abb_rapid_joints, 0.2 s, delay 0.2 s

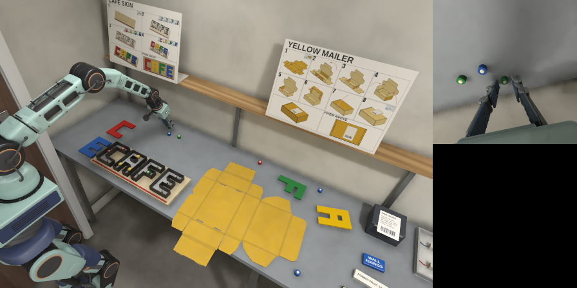R joints 1 68 1 63 -1 25 0, 779 -5 809, 41 0 -91, 0 100 0, 33. Torso joints 394. Base. Camera -151 -836 1760, 66 36 -66, 52 -85 5
MoveAbsJ [1.1,68.5,1.1,62.7,-1.1,24.5,-0.3], vmax, fine, tool0;
g_MoveTo 33.4;
Set_torso [393.7];
Set_base [0.0,0.0,0.0];

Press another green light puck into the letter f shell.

MoveAbsJ [1.1,69.3,1.1,61.8,-1.1,24.4,-0.3], vmax, fine, tool0;
Set_base [0.0,0.2,0.0];
